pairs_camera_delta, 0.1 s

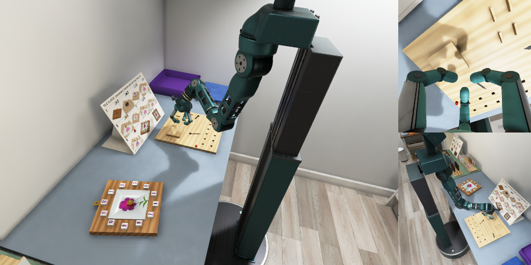R -95 -56 1357, -9 80 60, 96 -8 25, 27, tips 0 -23 137, 18 10 137, -18 10 136. Base. Camera 857, 9 -80 -60

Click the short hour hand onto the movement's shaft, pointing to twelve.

position x=+32 y=-34 z=+50 rotation rx=+0.3 ry=+1.8 rz=+1.0 grip=-5 thumb thumb_x=+0 thumb_y=+1 thumb_z=-1 index index_x=-3 index_y=-1 index_z=-2 middle middle_x=+2 middle_y=-1 middle_z=-1 | base forward=+0 left=+0 turn_left=+0.0
